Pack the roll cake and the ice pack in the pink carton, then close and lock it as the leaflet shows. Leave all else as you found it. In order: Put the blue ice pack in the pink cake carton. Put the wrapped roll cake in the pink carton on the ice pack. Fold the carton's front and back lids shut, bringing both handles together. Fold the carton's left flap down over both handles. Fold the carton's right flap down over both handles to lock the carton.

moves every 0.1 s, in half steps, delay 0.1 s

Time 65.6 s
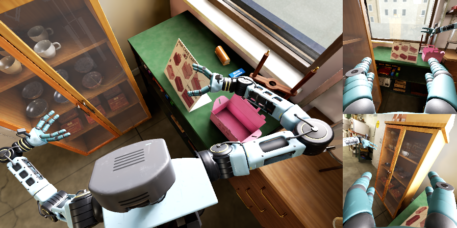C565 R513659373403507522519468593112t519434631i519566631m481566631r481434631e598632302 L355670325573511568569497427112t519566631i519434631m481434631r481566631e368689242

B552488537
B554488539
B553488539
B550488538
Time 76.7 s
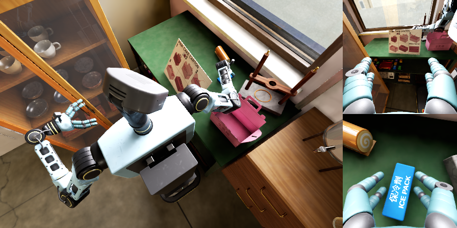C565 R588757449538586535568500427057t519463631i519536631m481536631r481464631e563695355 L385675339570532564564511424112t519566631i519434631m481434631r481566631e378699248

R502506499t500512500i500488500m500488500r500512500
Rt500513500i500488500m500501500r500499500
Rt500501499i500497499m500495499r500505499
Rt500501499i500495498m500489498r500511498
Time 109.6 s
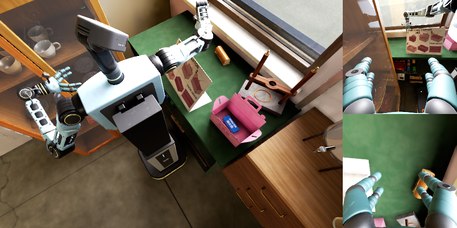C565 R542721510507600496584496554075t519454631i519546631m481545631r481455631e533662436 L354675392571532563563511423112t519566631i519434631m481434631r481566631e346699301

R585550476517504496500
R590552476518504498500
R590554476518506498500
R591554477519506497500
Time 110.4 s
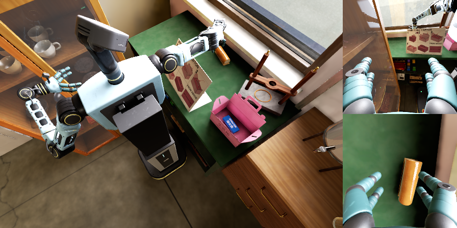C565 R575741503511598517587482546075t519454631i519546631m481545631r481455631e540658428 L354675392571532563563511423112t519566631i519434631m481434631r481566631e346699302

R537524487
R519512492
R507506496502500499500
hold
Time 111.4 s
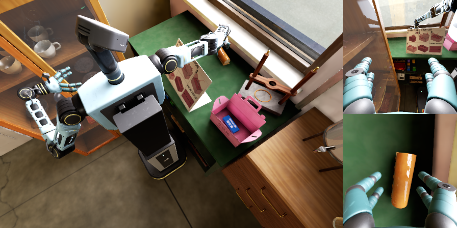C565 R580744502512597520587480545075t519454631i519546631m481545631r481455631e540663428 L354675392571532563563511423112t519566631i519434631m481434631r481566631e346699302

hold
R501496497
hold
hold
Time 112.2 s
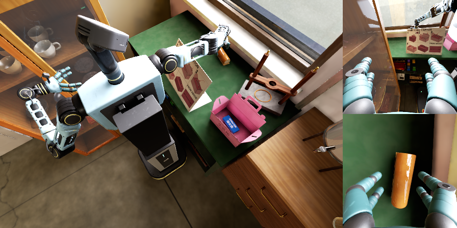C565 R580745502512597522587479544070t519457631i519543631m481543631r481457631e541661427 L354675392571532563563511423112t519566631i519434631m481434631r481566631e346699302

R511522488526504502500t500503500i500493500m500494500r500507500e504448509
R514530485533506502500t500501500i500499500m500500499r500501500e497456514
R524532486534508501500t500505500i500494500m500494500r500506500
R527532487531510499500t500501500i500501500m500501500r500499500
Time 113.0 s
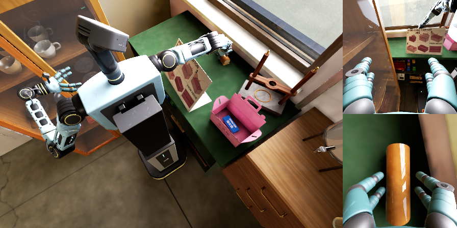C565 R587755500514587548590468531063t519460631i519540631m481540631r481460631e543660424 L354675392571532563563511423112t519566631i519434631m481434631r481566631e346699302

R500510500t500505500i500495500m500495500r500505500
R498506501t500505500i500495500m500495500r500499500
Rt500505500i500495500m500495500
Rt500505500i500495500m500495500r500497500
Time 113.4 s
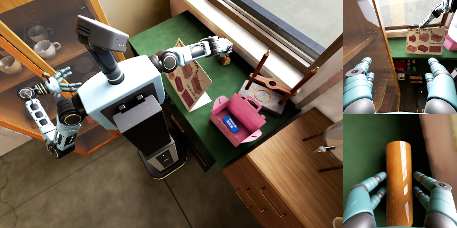C565 R587756500514587548590468531052t519466631i519534631m481535631r481463631e543663423 L354675392571532563563511423112t519566631i519434631m481434631r481566631e346699302

Rt500499500i500495500m500499500
Rt500502500i500497500m500496500r500504500
Rt500506499i500492499m500491499r500510499
Rt500508498i500491498m500490498r500512498
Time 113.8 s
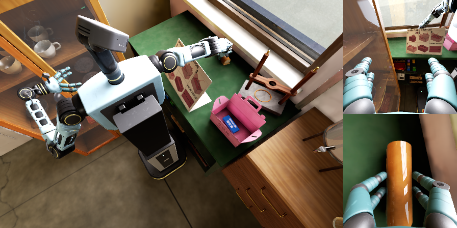C565 R587756500514586548590468531048t519467631i519531631m481532631r481463631e543664423 L354675392571532563563511423112t519566631i519434631m481434631r481566631e346699302

Rr500509499
Rt500507499r500507499
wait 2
Re501506494
hold
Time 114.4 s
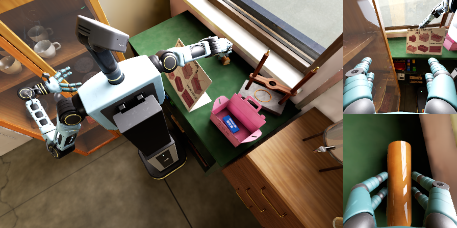C565 R587756500514587548590468531044t519470631i519529631m481530631r481468630e543664423 L354675392571532563563511423112t519566631i519434631m481434631r481566631e346699302

R499494496
R498490497
R497482499
R494470506e506474501
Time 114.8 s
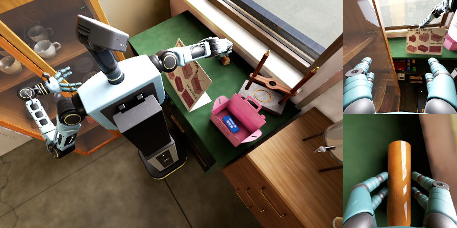C565 R587756500515587548590468531043t519470631i519529630m481529630r481468630e543663422 L354675392571532563563511423112t519566631i519434631m481434631r481566631e346699302

R492460513e505466504
R483456518e507468503
R480456521e509478492
R485462517e510494486
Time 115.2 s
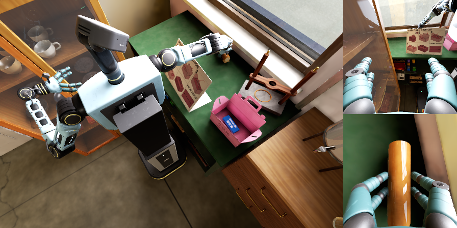C565 R585749503514587548590468531042t519470631i519529630m481529630r481468630e544657423 L354675392571532563563511423112t519566631i519434631m481434631r481566631e346699302

R493470512e508502487
R496480505
hold
hold
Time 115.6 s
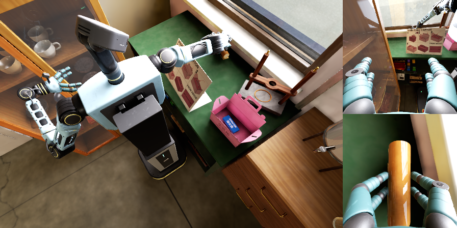C565 R583745505514587548590468531042t519470631i519528630m481528630r481469630e545657421 L354675392571532563563511423112t519566631i519434631m481434631r481566631e346699302

hold
hold
R489496502499496503500
R478494507501492504500
R457490519500484510500e497516499
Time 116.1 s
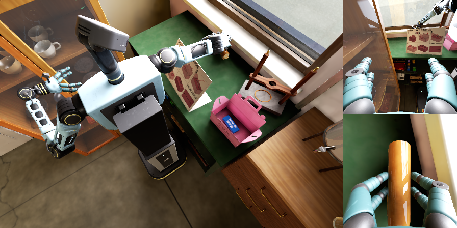C565 R582745506513587548590469532042t519470631i519528630m481528630r481469630e545657421 L354675392571532563563511423112t519566631i519434631m481434631r481566631e346699302

R439486527499478513500e497524499
R418482536498470516500e493528507
R404480541498466516500e488522515
R393474541498464518500
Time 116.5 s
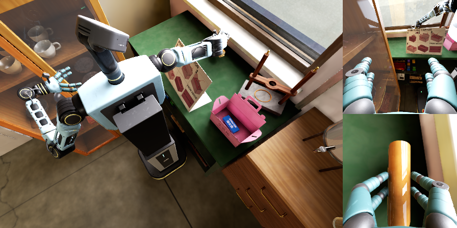C565 R571743511500588548586476545041t519471631i519528630m481528630r481469630e544661422 L354675392571532563563511423112t519566631i519434631m481434631r481566631e346699302

R386470538497464517500
R384466532498464516500
R385462527499464513500
R384458518500462510500
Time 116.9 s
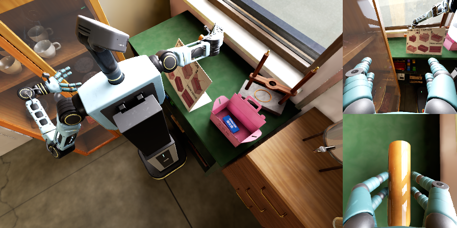C565 R553739518483588545577484561041t519471631i519528630m481528630r481469630e542662425 L354675392571532563563511423112t519566631i519434631m481434631r481566631e346699302

R385454512500462507500
R384450506499462506500
R385448501498462504500
R386444495498462501500e495484513
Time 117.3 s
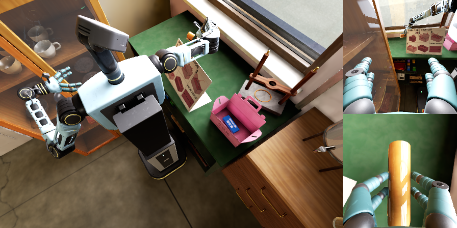C565 R530731521468587538560488579041t519471631i519528630m481528630r481469630e541658428 L354675392571532563563511423112t519566631i519434631m481434631r481566631e346699302

R388442488500462500500e497494509
R390438483501462497500e496506505
R392436479501462497500e494502506
R394430475501464494500e493490512
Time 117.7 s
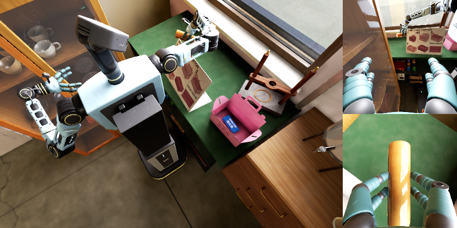C565 R512722520461587530542488590041t519471631i519528630m481528630r481469630e540657429 L354675392571532563563511423112t519566631i519434631m481434631r481566631e346699302

R396430471501466494500
R398428467502468492500
R399428465504470492500
R400426463504472492500
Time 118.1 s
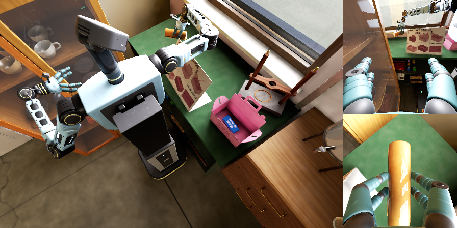C565 R491709515460589522519485597041t519471631i519528630m481528630r481469630e538655432 L354675392571532563563511423112t519566631i519434631m481434631r481566631e346699302

R402426462507476493500
R401424461507480493500
R401426461510484493500
R399426462512490497500
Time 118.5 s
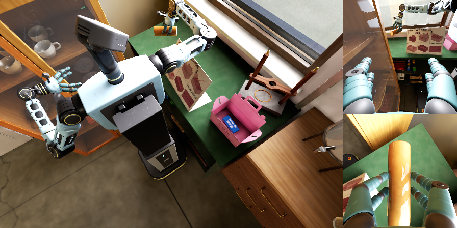C565 R473696509462590520504480598041t519471631i519528630m481528630r481469630e534660435 L354675392571532563563511423112t519566631i519434631m481434631r481566631e346699301

R402430465514494500500
R410438467514498503500
R421448472513500505500
R439462478511500505500
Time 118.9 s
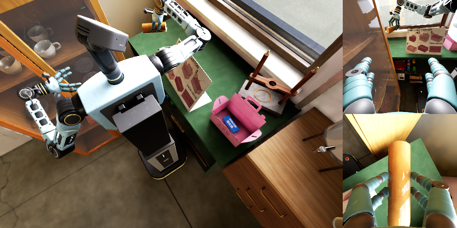C565 R456684503462589526501472596041t519471631i519528630m481528630r481469630e527665441 L354675392571532563563511423112t519566631i519434631m481434631r481566631e346699301

R457474483506500506500
R479486490503500505500
hold
R501496497
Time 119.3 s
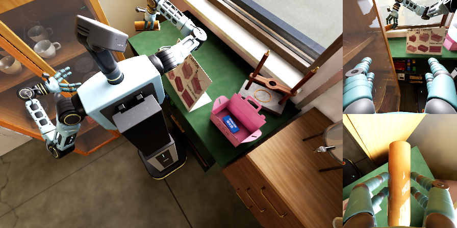C565 R448680501460587530502468595041t519471631i519528630m481528630r481469630e525666442 L354675392571532563563511423112t519566631i519434631m481434631r481566631e346699301

hold
hold
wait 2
R501500497
R502500496
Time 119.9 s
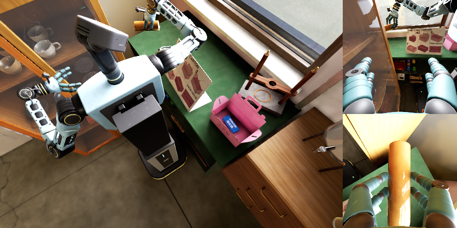C565 R448680501460586530502468595041t519471631i519528630m481528630r481469630e525666442 L354675392571532563563511423112t519566631i519434631m481434631r481566631e346699301

hold
hold
hold
B499500499
B495502492
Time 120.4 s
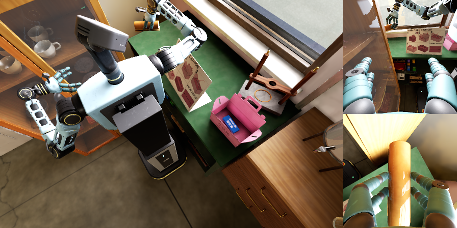C565 R449680501460586530502468595041t519471631i519528630m481528630r481469630e525666442 L354675392571532563563511423112t519566631i519434631m481434631r481566631e346699301

B487505479
B478508464
R505494489 B470511451
B464514440
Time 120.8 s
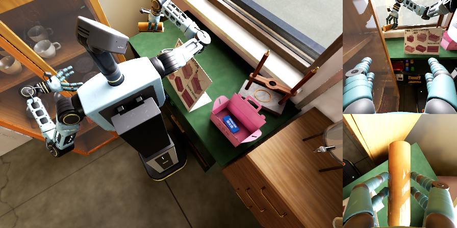C565 R462681494462587533509468594041t519471631i519528630m481528630r481469630e537665424 L359675393575532557557511419112t519566631i519434631m481434631r481566631e345699302

B459517433
B457518428
B457518427
B458518429
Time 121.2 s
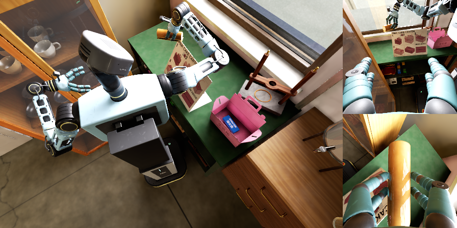C565 R495680468469586540528468590041t519471631i519528630m481528630r481469630e554666384 L374674389585532541539511409112t519566631i519434631m481434631r481566631e341699305

B461516435
B466514444
B473510455
B481507469
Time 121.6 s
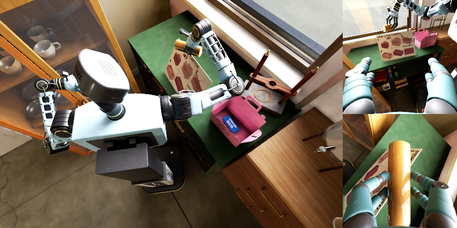C565 R517680442477586545543468584041t519471631i519528630m481528630r481469630e560666356 L384674384591532526524511403112t519566631i519434631m481434631r481566631e338699307

B491503484
R500502504498500499500 B496499491
B494493483
B487487468
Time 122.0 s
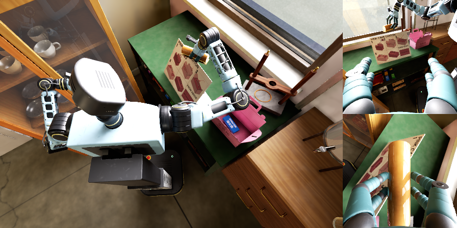C565 R525680431480587546549468581041t519471631i519528630m481528630r481469630e564666340 L389675383593532519517511402112t519566631i519434631m481434631r481566631e339699309

B479481452
B474476440
B470473433
B469472430
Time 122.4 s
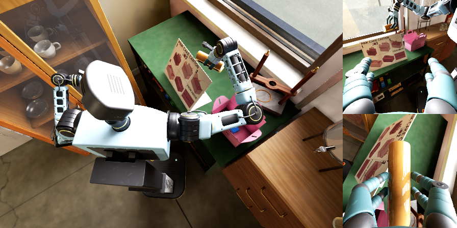C565 R554680408487587548560468573041t519471631i519528630m481528630r481469630e579665309 L412675381595532505502511401112t519566631i519434631m481434631r481566631e352699315

Rm500496500 B470473432
B474476437
B478479448
B484484461
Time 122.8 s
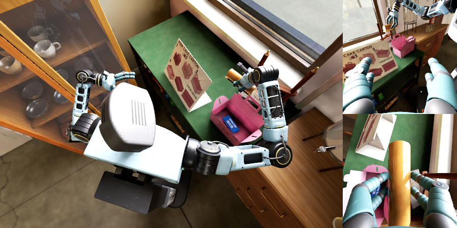C565 R583680376496587550572468561041t519471631i519528630m481528631r481469630e588666280 L438674374594532489484511402112t519566631i519434631m481434631r481566631e365699320

B490491477
hold
hold
hold
